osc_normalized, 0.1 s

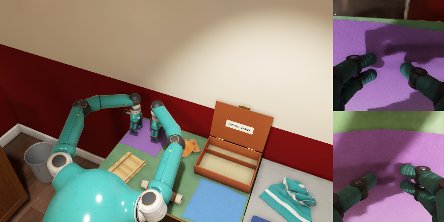R 639 15 29, 0 0 -100, -100 0 0, 30, tips 0 -24 146, 12 22 147, -12 23 147. L 640 155 31, 0 0 -100, 100 0 0, 30, tips 0 24 145, 12 -23 147, -12 -23 146. Base. Camera -461 -559 1336, 68 32 -66, 43 -90 0

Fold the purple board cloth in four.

[0.001, 0.000, -0.013, 0.000, 0.000, 0.000, 0.52, 0.000, 0.000, 0.000, 0.000, 0.000, 0.000, 0.000, 0.000, 0.000, 0.002, -0.002, -0.017, 0.000, 0.000, 0.000, 0.53, 0.000, 0.000, 0.000, 0.000, 0.000, 0.000, 0.000, 0.000, 0.000, 0.000, 0.000, 0.000]
